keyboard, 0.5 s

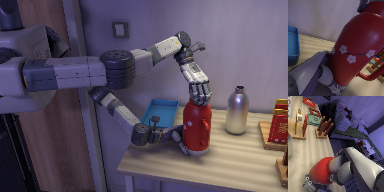R 186 422 848, 0 100 -1, 51 -1 -86, 55, tips 15 13 124, 21 83 125, 4 84 125, -13 76 122, -27 78 110. L 176 619 845, 82 40 -40, -48 11 -87, 96, tips -1 10 121, 21 -120 115, 4 -110 124, -14 -106 120, -28 -116 93. Base. Camera 1430, -2 43 90, 100 5 0

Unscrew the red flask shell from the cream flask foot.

R> f2 q10 x15 L> x1
